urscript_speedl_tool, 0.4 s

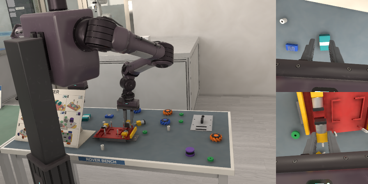R -104 601 1306, -8 100 -1, -96 -7 28, 23. L -395 531 1493, 0 100 0, -96 0 28, 31. Base. Camera 1482, -3 32 95, 100 9 0

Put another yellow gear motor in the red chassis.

speedl(in_tool([-0.009, -0.010, 0.023, -0.24, 0.07, 0.00]), a=5) # right
rq_move(255) # right
speedl(in_tool([0.000, -0.002, 0.000, 0.00, 0.00, 0.00]), a=5) # left
rq_move(183) # left
set_base([0.000, 0.000, 0.000])
